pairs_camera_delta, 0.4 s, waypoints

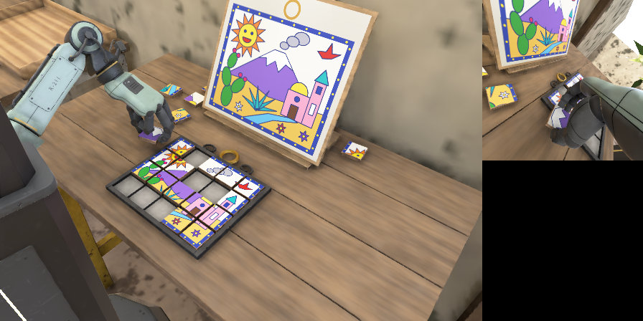R -226 -75 989, 0 73 68, 92 27 -29, 47, tips 20 22 148, 30 88 150, 8 88 150, -13 49 70. Base. Camera 674, 0 -73 -68

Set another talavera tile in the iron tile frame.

position x=+66 y=+43 z=-50 rotation rx=-0.4 ry=+7.3 rz=+6.6 grip=-15 thumb thumb_x=+1 thumb_y=+11 thumb_z=-1 index index_x=-1 index_y=-6 index_z=-1 middle middle_x=+0 middle_y=-7 middle_z=-2 ring ring_x=+0 ring_y=+3 ring_z=-3 | base forward=+0 left=+0 turn_left=+0.0
